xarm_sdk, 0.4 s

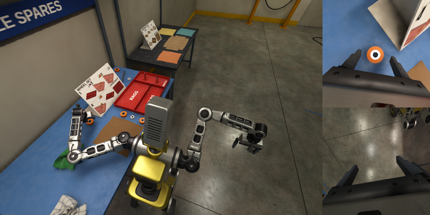R 246 -512 142, 0 0 -100, 0 100 0, 110. L 154 631 57, 35 27 -90, 62 -79 0, 83. Base. Camera -340 -172 1005, 64 23 -74, 34 -94 0
right.set_servo_cartesian([245.9, -511.6, 141.6, -179.9, 0.0, -179.9])
right.set_gripper_position(850)
left.set_servo_cartesian([154.2, 631.3, 57.1, 179.7, -25.9, 38.4])
left.set_gripper_position(639)
base.move(0.0, 0.0, 0.0)

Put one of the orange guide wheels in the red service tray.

right.set_servo_cartesian([245.8, -511.6, 141.6, -179.9, 0.0, -179.9])
left.set_servo_cartesian([159.7, 637.1, 22.8, 179.7, -25.8, 38.4])
